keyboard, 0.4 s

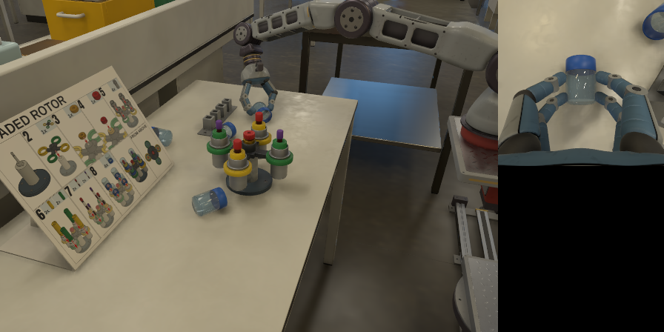R 38 570 1296, 16 83 -53, -96 1 -29, 42, tips 19 -28 146, 18 29 147, -18 29 147, -18 -29 146. Base. Camera 601, 0 52 85, 100 0 0

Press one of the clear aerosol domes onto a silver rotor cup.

> a1 r1 x17 thumb 0 8 -3 index 0 -12 -5 middle 0 -13 -5 ring 0 13 -5
